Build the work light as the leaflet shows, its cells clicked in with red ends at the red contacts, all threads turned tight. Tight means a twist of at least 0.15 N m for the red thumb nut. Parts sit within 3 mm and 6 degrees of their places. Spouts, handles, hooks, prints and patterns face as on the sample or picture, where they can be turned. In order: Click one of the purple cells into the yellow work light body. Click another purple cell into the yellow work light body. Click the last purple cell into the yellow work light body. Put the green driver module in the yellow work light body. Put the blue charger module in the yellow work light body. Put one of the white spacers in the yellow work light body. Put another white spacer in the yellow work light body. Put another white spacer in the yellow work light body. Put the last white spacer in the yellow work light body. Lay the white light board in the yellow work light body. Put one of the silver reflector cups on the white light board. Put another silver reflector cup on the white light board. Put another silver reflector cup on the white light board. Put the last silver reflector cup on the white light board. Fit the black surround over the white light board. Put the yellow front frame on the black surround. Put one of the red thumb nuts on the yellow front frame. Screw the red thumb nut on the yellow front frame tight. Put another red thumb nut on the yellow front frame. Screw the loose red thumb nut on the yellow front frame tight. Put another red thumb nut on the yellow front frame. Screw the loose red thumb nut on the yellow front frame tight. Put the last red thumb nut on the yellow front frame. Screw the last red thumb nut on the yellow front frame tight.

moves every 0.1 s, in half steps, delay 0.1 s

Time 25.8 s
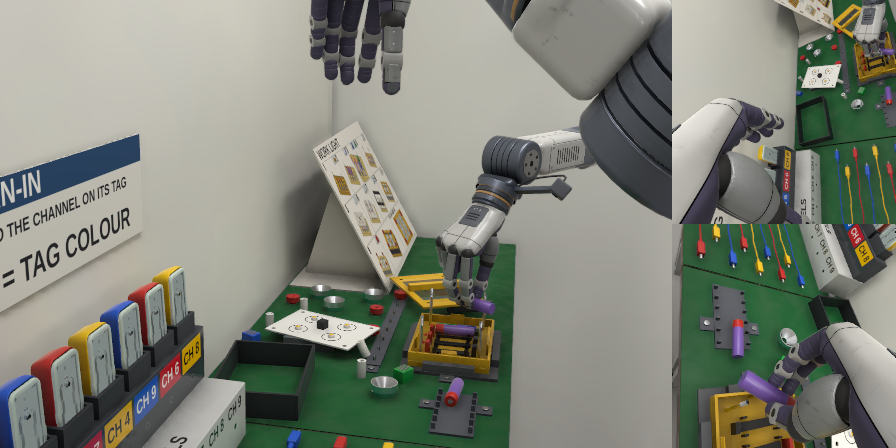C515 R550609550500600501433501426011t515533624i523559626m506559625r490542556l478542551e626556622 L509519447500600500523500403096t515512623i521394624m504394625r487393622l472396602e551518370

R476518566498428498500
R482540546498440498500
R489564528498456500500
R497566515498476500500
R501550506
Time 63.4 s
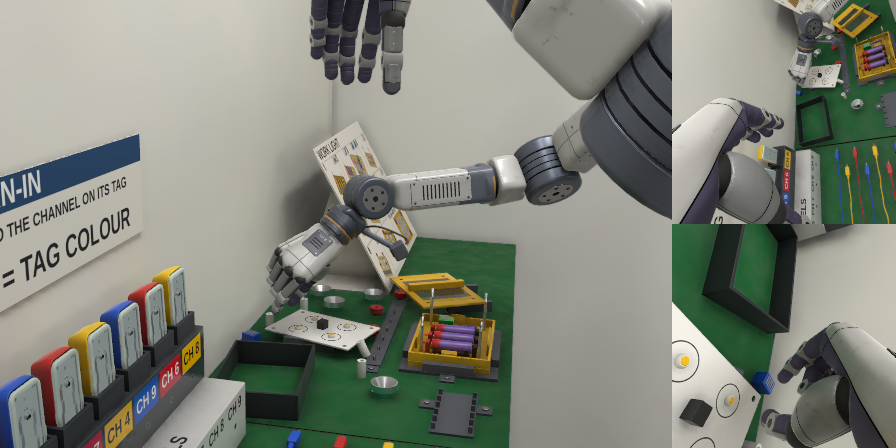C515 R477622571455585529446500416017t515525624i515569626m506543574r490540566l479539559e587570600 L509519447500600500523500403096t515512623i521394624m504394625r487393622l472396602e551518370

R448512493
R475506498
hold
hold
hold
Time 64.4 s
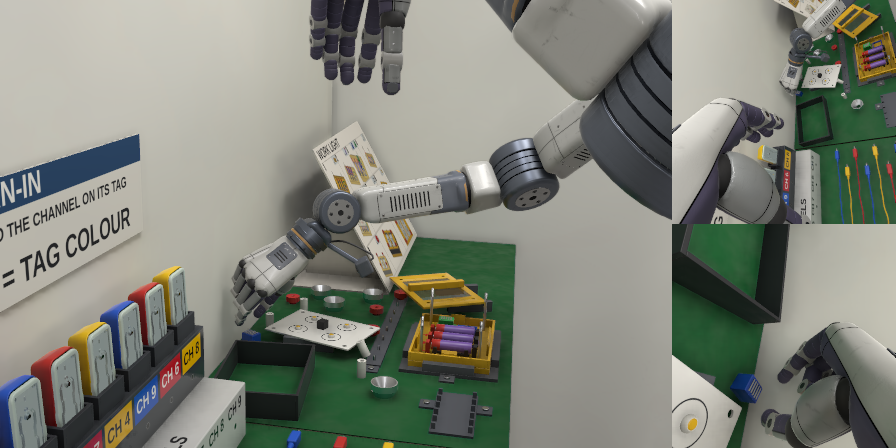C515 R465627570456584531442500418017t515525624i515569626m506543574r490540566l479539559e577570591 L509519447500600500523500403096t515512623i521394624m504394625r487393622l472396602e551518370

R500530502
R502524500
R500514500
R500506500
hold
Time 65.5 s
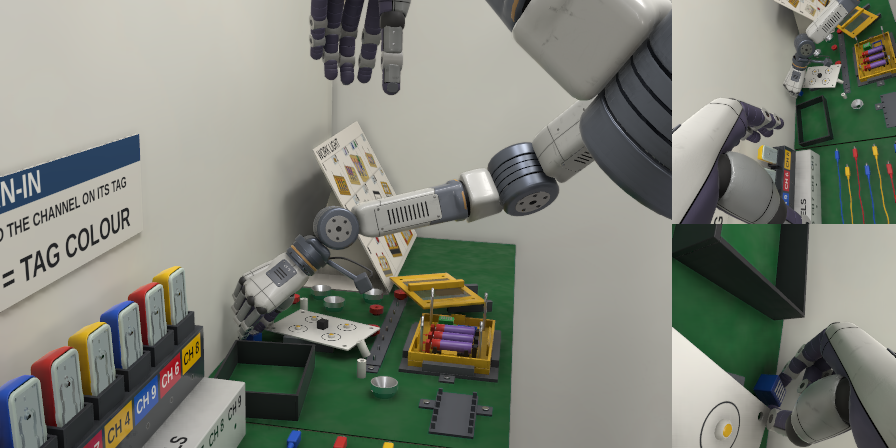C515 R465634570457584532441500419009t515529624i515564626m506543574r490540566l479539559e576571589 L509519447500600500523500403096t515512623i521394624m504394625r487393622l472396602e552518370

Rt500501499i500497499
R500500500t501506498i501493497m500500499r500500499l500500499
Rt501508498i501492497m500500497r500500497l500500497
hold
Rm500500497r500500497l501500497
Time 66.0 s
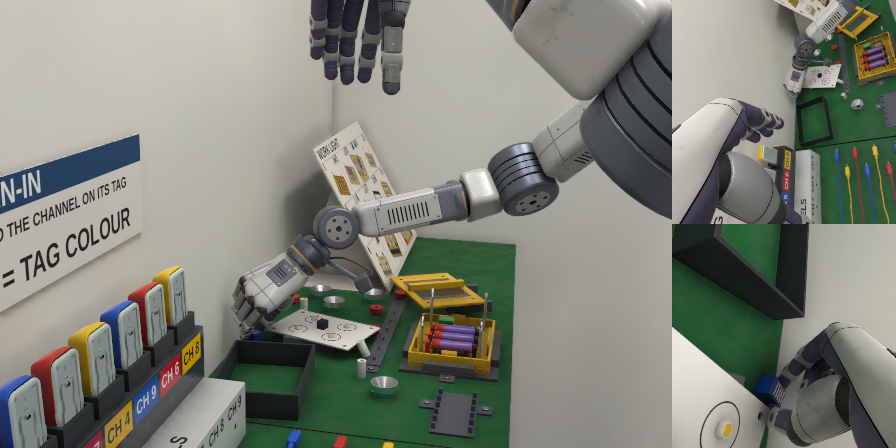C515 R465634570457584532441500419007t515530624i516560625m506544573r490540565l479539558e576571589 L509519447500600500523500403096t515512623i521394624m504394625r487393622l472396602e551518370

Rm500500497r500500497l501501498
Rm500500497l500501498
Rm500500497r500500497l500500498
hold
R500488500m500500497r499501498l500501498
R500466500
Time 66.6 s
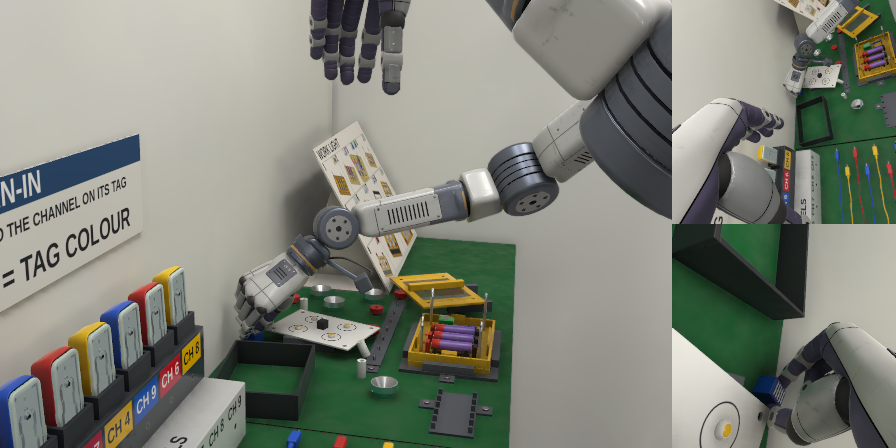C515 R465633570457584532441500419007t515530625i516560625m507544567r491540559l479540554e576571589 L509519447500600500523500403096t515512623i521394624m504394625r487393622l472396602e551518370

R514444501500498498500
R539430503500494498500t501508498m500501499r500501499
R571436509500486500500
R598454512498478500500
R614474513498474498500e591476583
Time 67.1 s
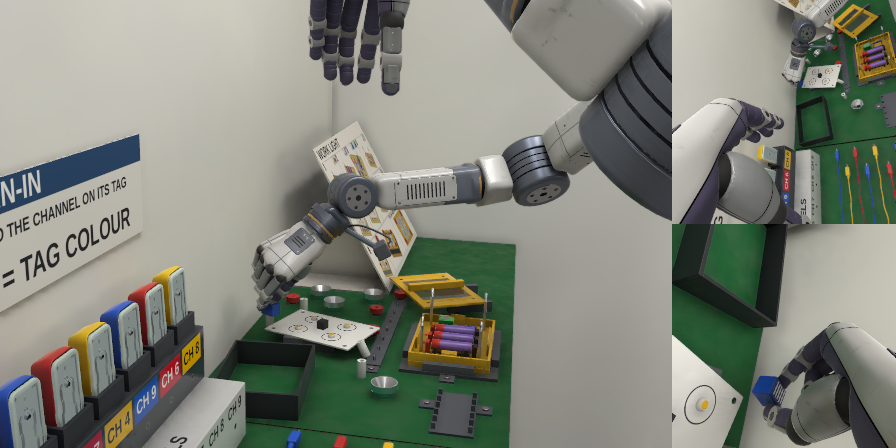C515 R475619571455584529446500416007t515530624i516561625m507545565r490541558l479541552e584569598 L509519447500600500523500403096t515512623i521394624m504394625r487393622l472396602e552518370

R620480512500472498500
R620482510500472498500
R618482511498472498500
R618480513498474498500
R620480512500474498500
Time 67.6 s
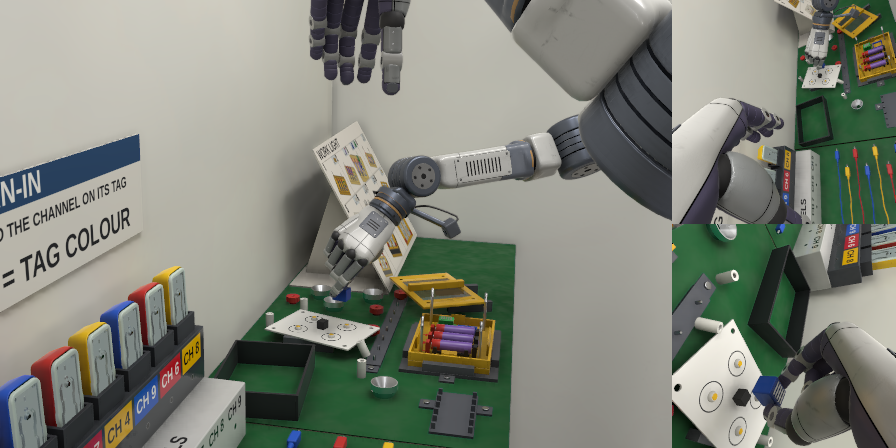C515 R504614574450585517467500406008t515530624i516561625m507545565r490541558l479541552e606561617 L509519447500600500523500403096t515512623i521394624m504394625r487393622l472396602e551518370

R620480512500480500500
R616482513500488500500
R616482511
R618480511
R616488509
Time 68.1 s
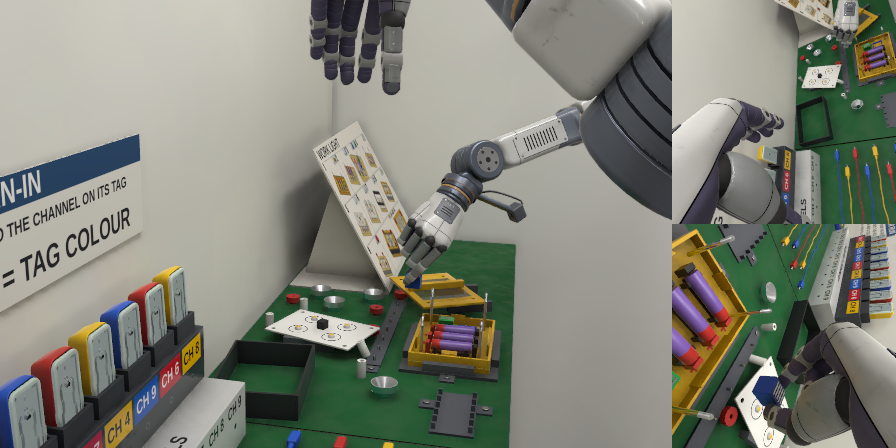C515 R534609576448585512479501402007t515530624i516561625m507545565r490541558l479541552e628543629 L509519447500600500523500403096t515512623i521394624m504394625r487393622l472396602e552518370

R610506510
R587538506
R550572505
R516584501
R502570502
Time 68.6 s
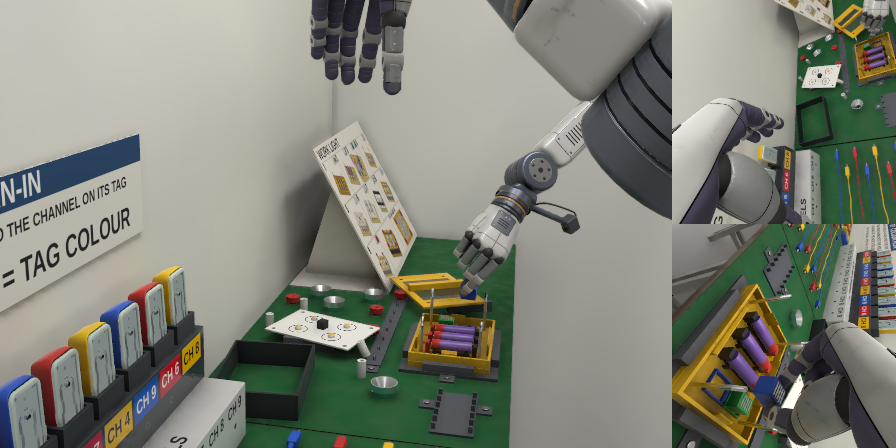C515 R554617578448585512479500402007t515530624i516561625m507545565r490541558l479541552e638525632 L509519446500600500523500403096t515512623i521394624m504394625r487393622l472396602e551518370

R500542500
R500518500
hold
hold
hold
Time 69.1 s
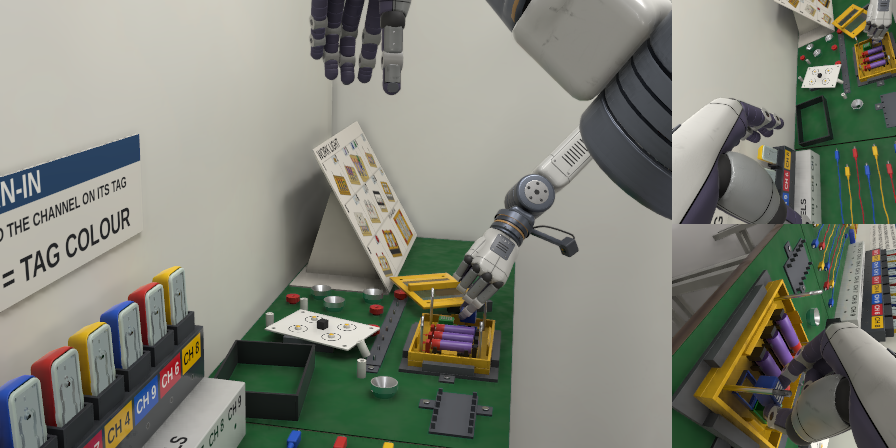C515 R554625578449585512479500402007t515530624i516561625m507545565r490541558l479541552e638533631 L509519447500600500523500403096t515512623i521394624m504394625r487393622l472396602e551518370

R500506502500490498500
R500514502497482496500
R500516502497484496500
R500516500
R500514500
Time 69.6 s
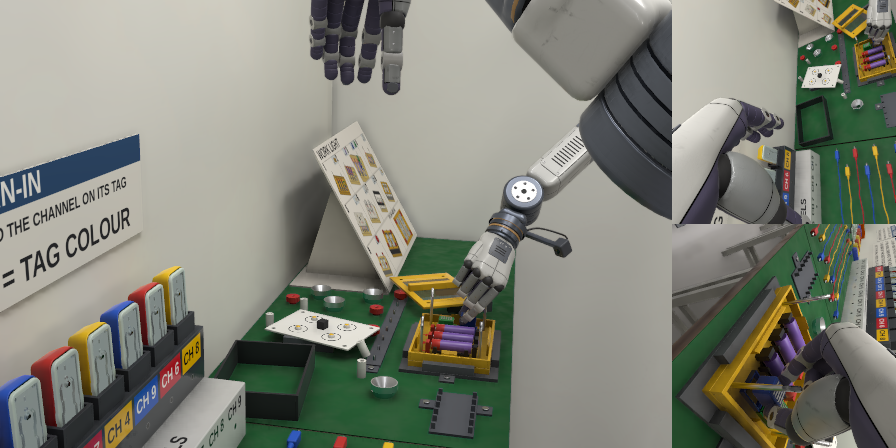C515 R555627578449586506487499401007t515530624i516561625m507545565r490541558l479541552e638536630 L509519447500600500523500403096t515512623i521394624m504394625r487393622l472396602e551518370

R500514500
hold
hold
hold
R500502500500502500500
hold
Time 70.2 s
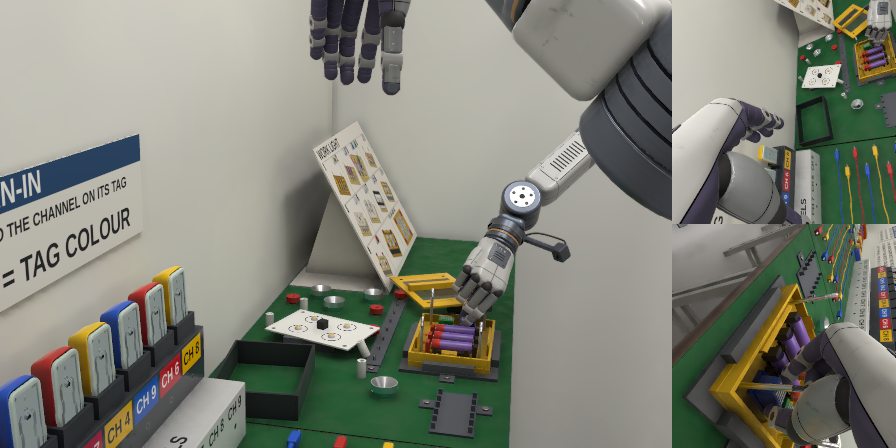C515 R554629578449586506487500401007t515531624i515561625m507545565r490541558l479541552e637538629 L509519447500600500523500403096t515512623i521394624m504394625r487393622l472396602e551518370

R502502498500504502500
R502504498501504506500
R502504500502502510500
R502504500502500510500
R502504500501500508500
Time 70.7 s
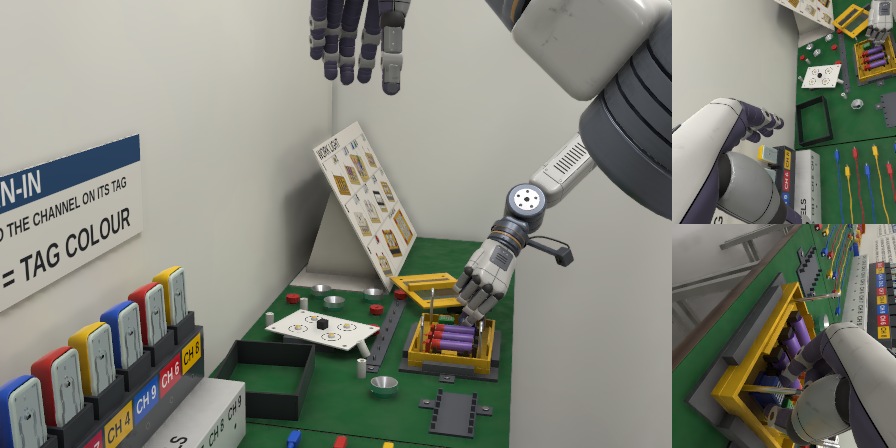C515 R554630578447584508485500401007t515531624i516561625m507545565r490541558l479541552e638538629 L509519447500600500523500403096t515512623i521394624m504394625r487393622l472396602e551518370

R502506500501500508500
hold
hold
hold
Rt503508498i501494499r500501499
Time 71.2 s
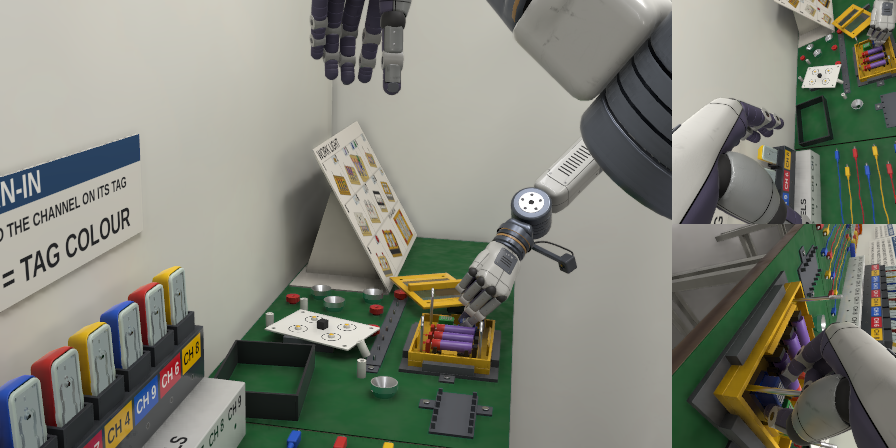C515 R555630578442581509485500401007t514531624i515561625m507545565r490541558l479541552e640539628 L509519447500600500523500403096t515512623i521394624m504394625r487393622l472396602e551518370

R500500500
hold
hold
hold
R500500500
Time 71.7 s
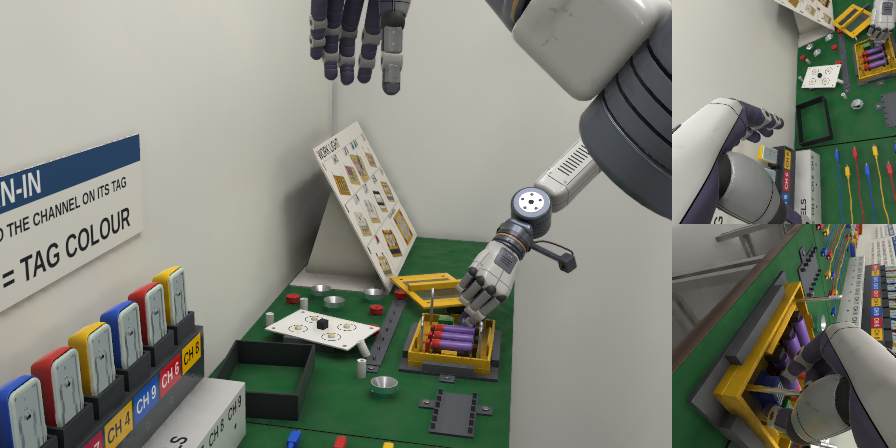C515 R555630578442581509485500401007t515531624i516561626m507545565r490542557l479541552e640539629 L509519447500600500523500403096t515512623i521394624m504394625r487393622l472396602e551518370

hold
hold
hold
Rt502506498i501495498
Rt500502499i500498499
Rt500499500i500501500
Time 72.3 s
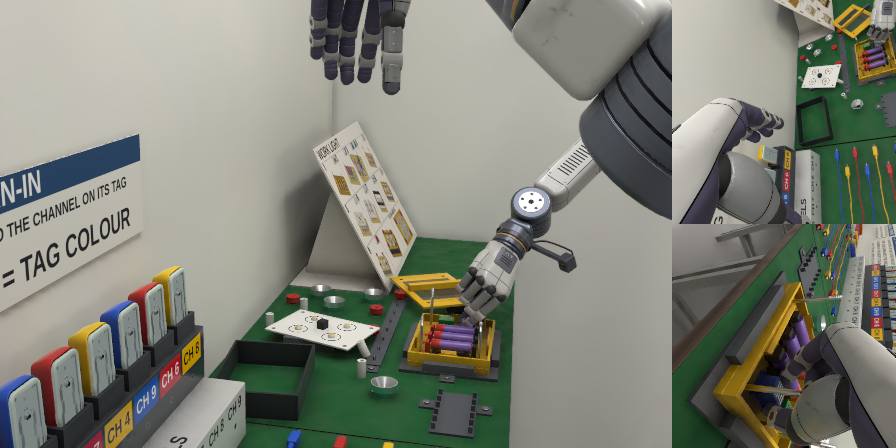C515 R555630578442581509485500401008t515531624i516561626m507545565r490542557l479541552e640539629 L509519447500600500523500403096t515512623i521394624m504394625r487393622l472396602e551518370

Rt500497500i500503500
Rt500495500i499505500
Rt500493500i499508500m500499503r500499502l500499502
Ri499509500m500499504r500497504
Rt500491501i499510500r500499506l500499505
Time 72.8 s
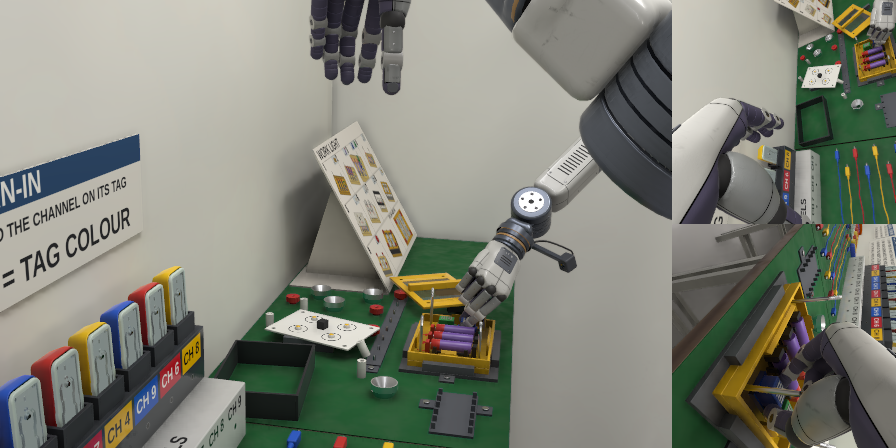C515 R555630578442581509485500401008t515530623i516562625m507544567r490541558l478540553e640539629 L509519447500600500523500403096t515512623i521394624m504394625r487393622l472396602e551518370

Ri499511501m500500502r500500504
Rt500489502i499511502m500500502r500501503l501499504
Rt500488502i499512502r500500502
Rt500497501i500505501m499500505r500499502
Rt500503500i500499500m499500502r500500499l500501499
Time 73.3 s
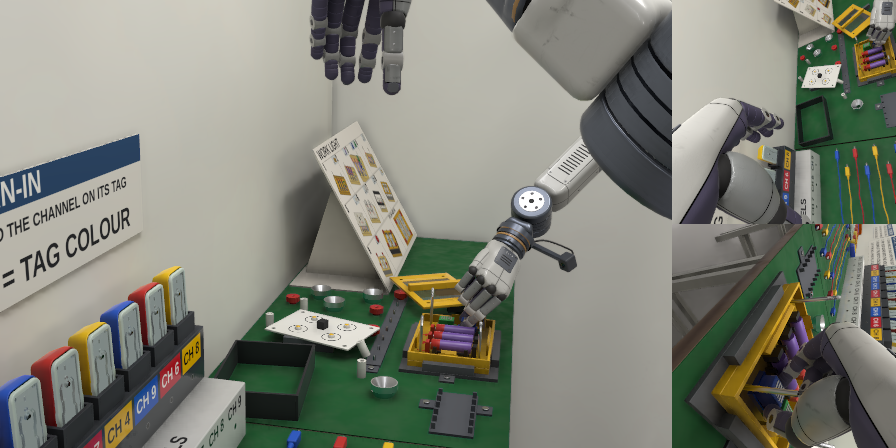C515 R555629578442581509485500401009t515529623i516563624m507544570r490541564l479539559e640538629 L509519447500600500523500403096t515512623i521394624m504394625r487393622l472396602e551518370

Rt500504499m500500497r500500497l500500497
Rt500504499i500498500m500500497
Rt500504499i500498500m500500497r500500497l501500498
Rm500500497r500500497l501501498
Rt501504500i501497500l501501498
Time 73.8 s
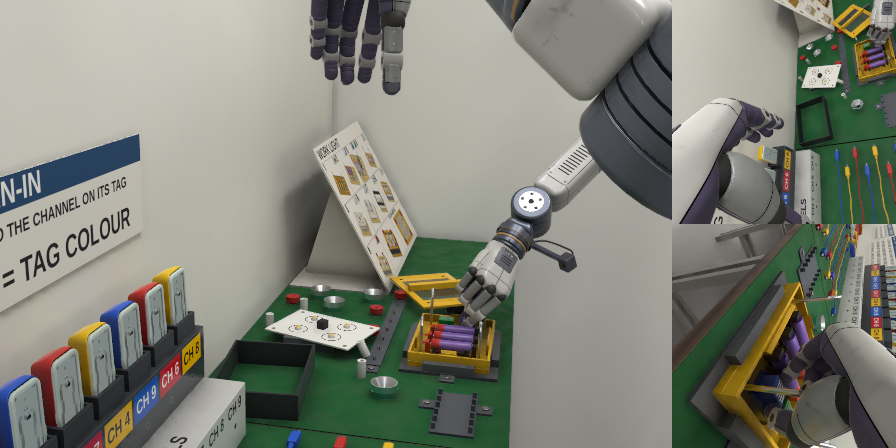C515 R555630578442581509485500401007t515531623i515562624m506544569r490540561l479539556e640539629 L509519447500600500523500403096t515512623i521394624m504394625r487393622l472396602e551518370

Rt501505500m500500497r500501498l500501498
hold
Rt501507499i500496499m500501498r499501498l500501499
Ri500495499l500501499
R500504502500500498500r500501499
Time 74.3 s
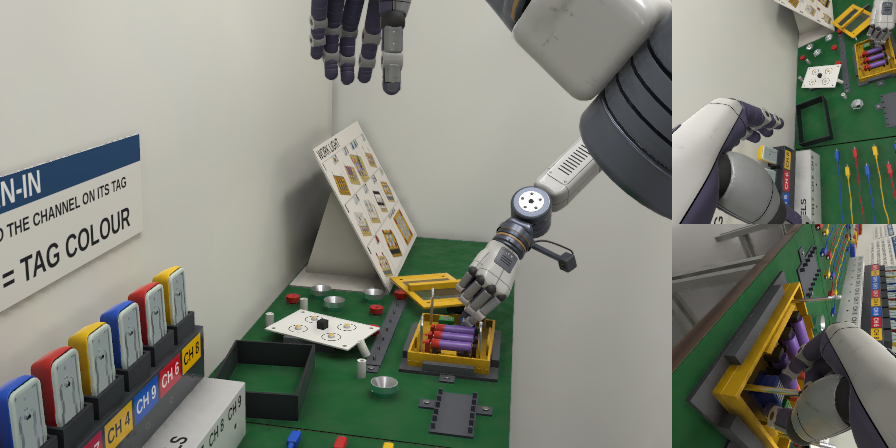C515 R555630578442581509485500401007t515531624i515562625m506544565r490541558l479541553e640539629 L509519447500600500523500403096t515512623i521394624m504394625r487393622l472396602e551518370

R500506502499500494500
hold
hold
hold
R500500500500500500500
hold
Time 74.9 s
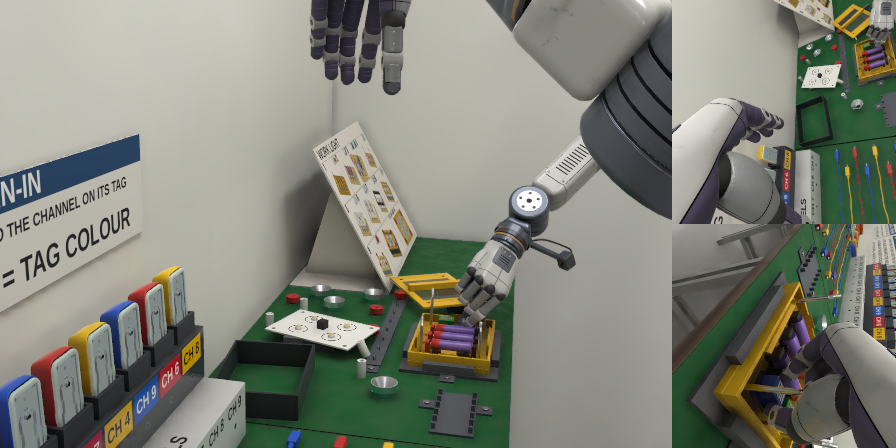C515 R555630578444583508485500401007t515531624i515562625m506545564r490542558l479541552e639539629 L509519447500600500523500403096t515512623i521394624m504394625r487393622l472396602e551518370

hold
hold
R500500500
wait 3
R500502500499500496500t501505499i501496499
R500504502498498490500t500502500i500499500
R498502502497498486500t500499500i500501500
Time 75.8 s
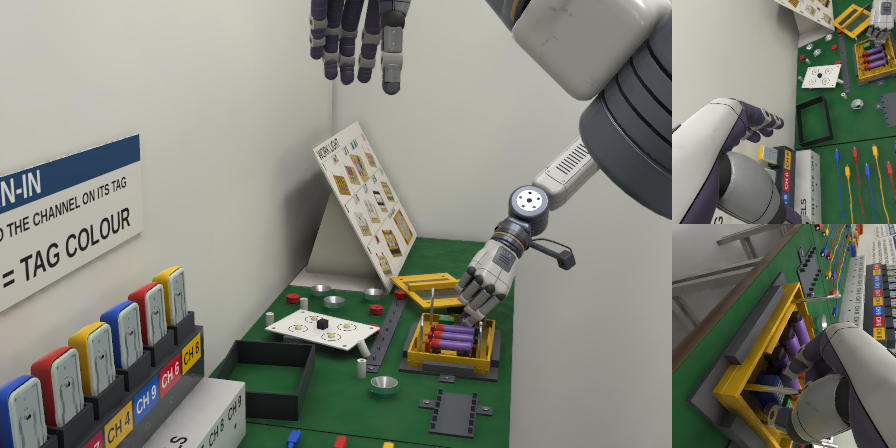C515 R555630578445583508485500401007t515531624i515562625m506545564r490542558l479541552e639538629 L509519447500600500523500403096t515512623i521394624m504394625r487393622l472396602e551518370

R498500502497500482500t500496500i500503500
R496496503496500478500i500503500
R496490503496500476500
R496484503496500476500i500503500
R496480501496500480500t501495500
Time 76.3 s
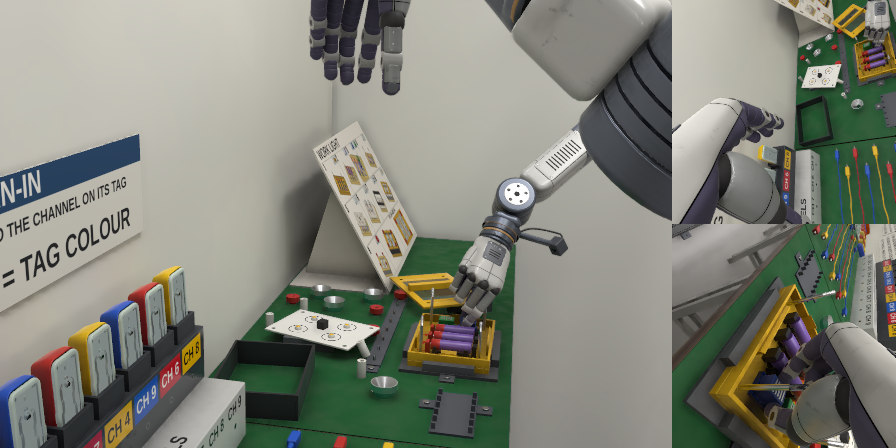C515 R555629578459591505486499401009t515531624i515564625m506545564r490542558l479541552e636538629 L509519447500600500523500403096t515512623i521394624m504394625r487393622l472396602e551518370

R496486501498500488500i499500500
R498494500499500494500t500497500i500499500
Rt500499500i500500501m500499505r500500503l500499502
Rm500500504r500499504l501497503
Rt500501500m500500504r500500504l501498503
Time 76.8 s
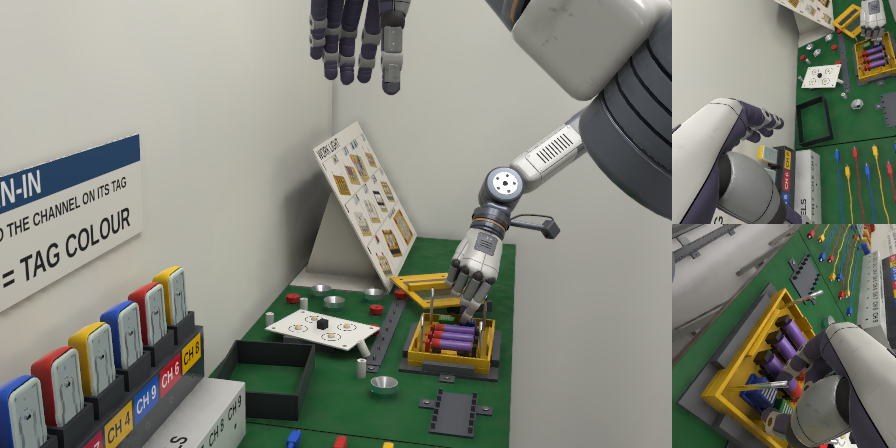C515 R554627579468595504485499401014t515526624i515566625m507544565r490542558l479541553e634538630 L509519447500600500523500403096t515512623i521394624m504394625r487393622l472396602e551518370

R500488500t500502500i500496499m500500506r500499506l500499505
R500466500t500507499i501492498m500499503r500499502l500501502
R498436500t500501501i500500499m500499504r500499503l500500503
R494410501500504500500m500500502
R471414509497518494500i499504501
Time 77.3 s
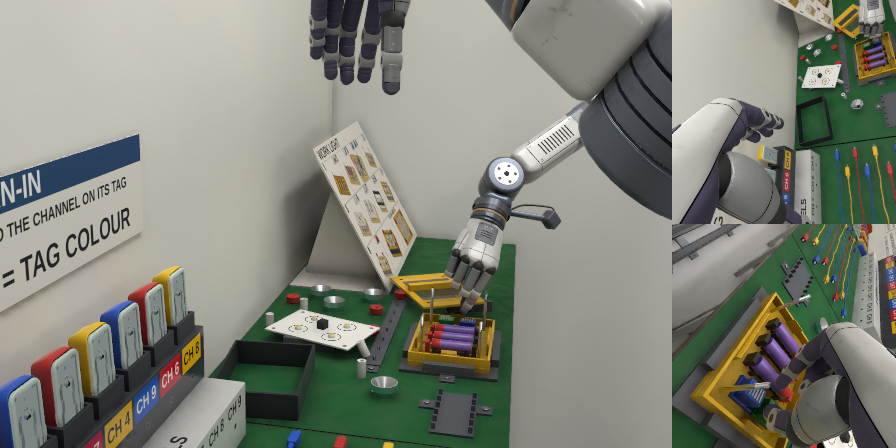C515 R554620579468595504485499401007t515530624i516562624m507543572r491540564l479539558e634534631 L509519447500600500523500403096t515512623i521394624m504394625r487393622l472396602e551518370

R433444525495542487500t500499500
R403484536492562481500
R386510543490574477500
R384524546488576478500
R386526545486576480500e432570476
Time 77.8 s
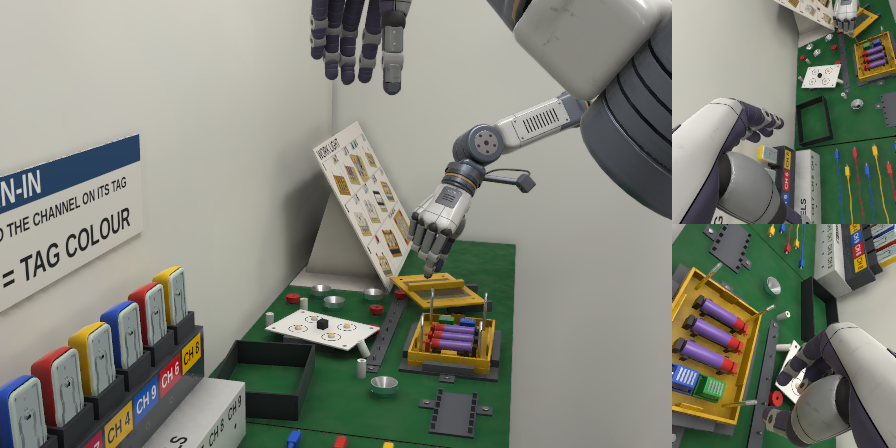C515 R538609585482598509449498414012t515528625i515566625m507543574r491540566l479539560e629537631 L509519447500600500523500403096t515512623i521394624m504394625r487393622l472396602e551518370

R387526547485576484500
R389528547481576487500
R389530547480576490500
R389528549478574492500
R393528548481568495500
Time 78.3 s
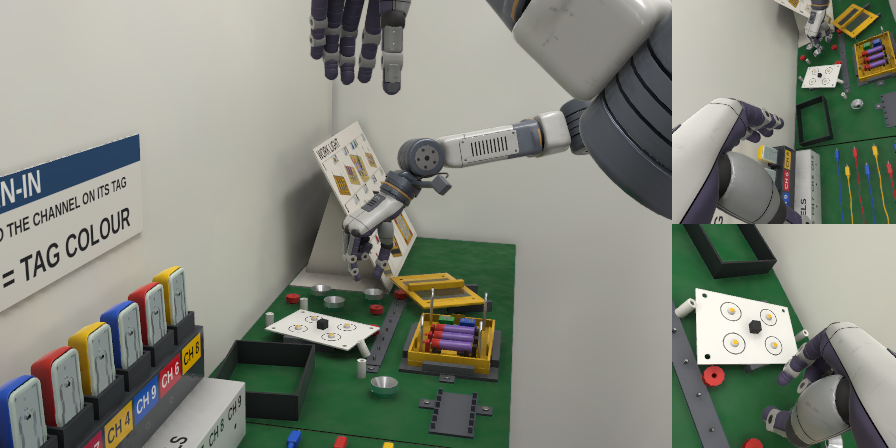C515 R510616596500600499407499463012t515528625i515566625m507543574r491540566l479539560e611553623 L509519447500600500523500403096t515512623i521394624m504394625r487393622l472396602e551518370

R399528545485554497500
R413524536490536500500
R436518526496520501500
R462512517
hold
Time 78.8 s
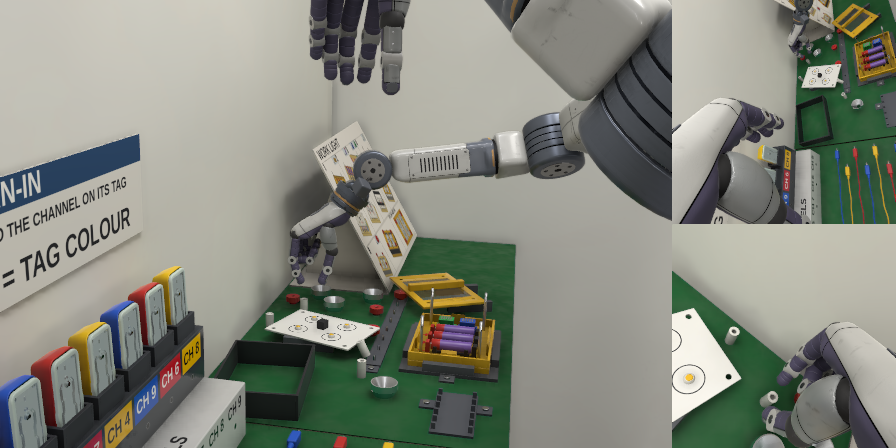C515 R487621606500599486400500502012t515528625i515566625m507543574r491540566l479539560e593561612 L508519447500600500523500403096t515512623i521394624m504394625r487393622l472396602e551518370

hold
hold
hold
R498514500
R498528502498500500500
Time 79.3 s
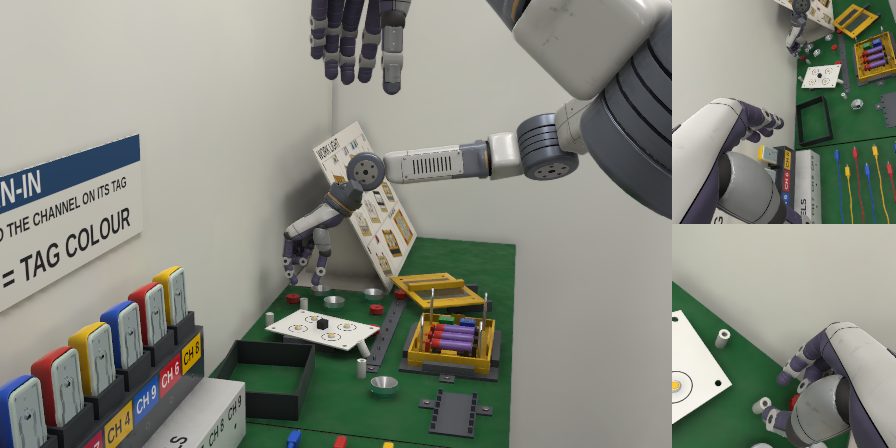C515 R486622607499599487400500503012t515528625i515566625m507543574r491540566l479539560e591561611 L509519447500600500523500403096t515512623i521394624m504394625r487393622l472396602e551518370

R500536502
R502536502
R500532502
R500526500
R500514500
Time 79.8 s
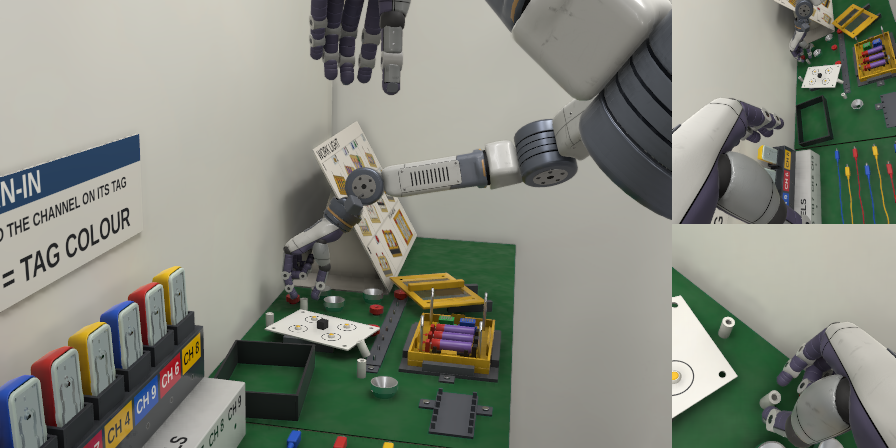C515 R485630607499599486400500503012t515528625i515566625m507543574r491540566l479539560e589564608 L509519447500600500523500403096t515512623i521394624m504394625r487393622l472396602e551518370

hold
hold
hold
Rt500506500i501495500
hold
Rt500506500i501495500
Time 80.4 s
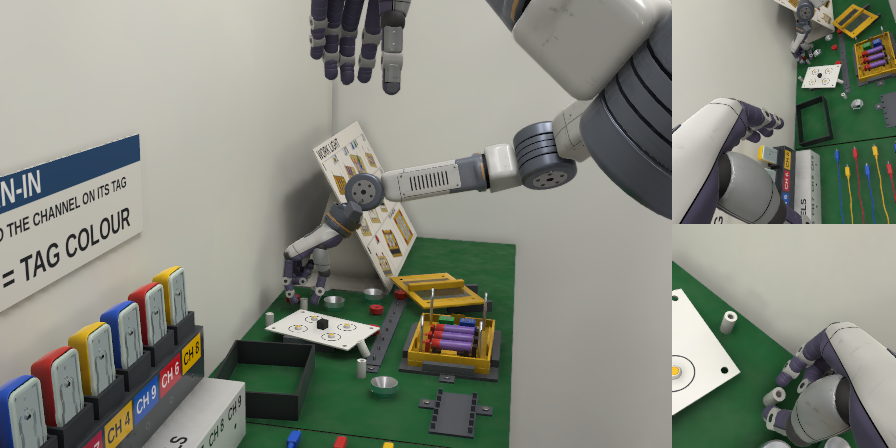C515 R485631607499599486400500503008t515530625i516564626m507543574r491540566l479539560e589564607 L509519447500600500523500403096t515512623i521394624m504394625r487393622l472396602e551518370

Rt500505500i500495500
Rt500505500i500495500
Rt500501499i500498499
Rt500505498i501495498m500500499r500500499l500500499
Rt500508497i501493497m500500497r500500497l500500497
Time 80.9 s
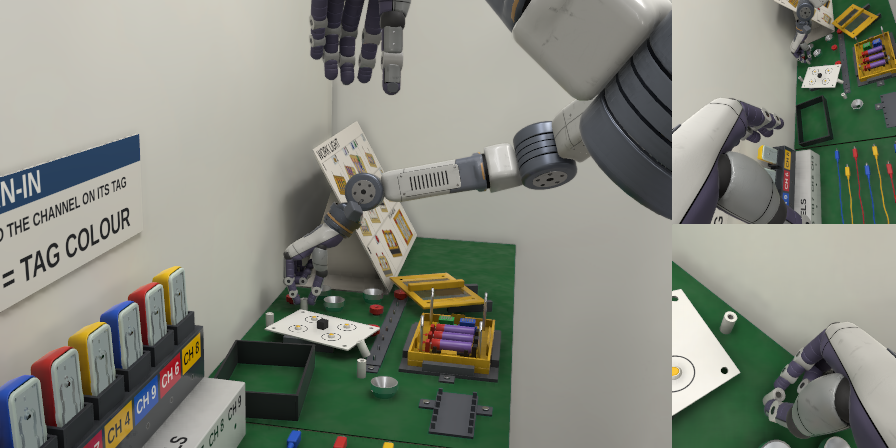C515 R485631607499599486400500503002t515534625i516559626m507544574r491540566l479539560e589564607 L509519447500600500523500403096t515512623i521394624m504394625r487393622l472396602e551518370

Rl501500497
Rt501507498m500500497r500500497
Rm500500497r499500497l501501497
Rm500500497
Rm500500497r500500497l500500498
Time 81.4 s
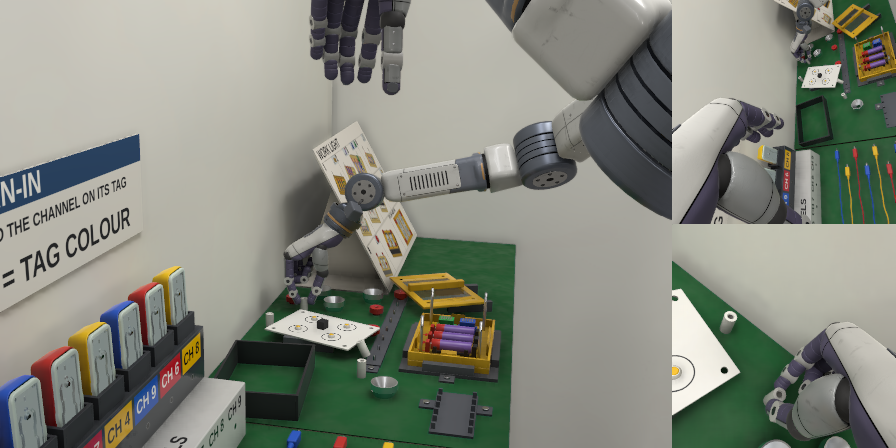C515 R486631607499599486400500503001t515535624i516559625m507544569r490540561l479539555e589564607 L509519447500600500523500403096t515512623i521394624m504394625r487393622l472396602e551518370

R500496500m500500497l500501498
R500478500
R504456499m500500497r500501499
R521436494500496500500e529474537
R546428483500488498500
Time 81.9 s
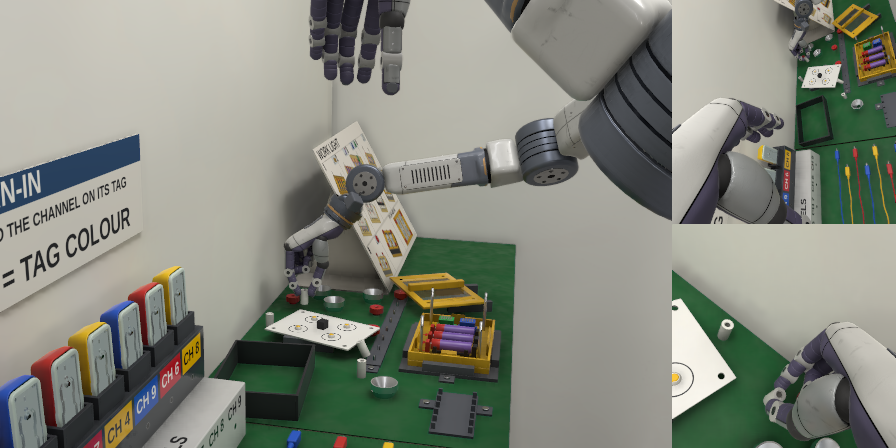C515 R486626607499599486400500503001t515535624i516559625m507544565r490541559l479541553e590563609 L509519447500600500523500403096t515512623i521394624m504394625r487393622l472396602e551518370

R575440474500476498500r499501499l500501499
R593456466500466500500
R605470462500458500500
R607472462498454498500
R607474462498452498500
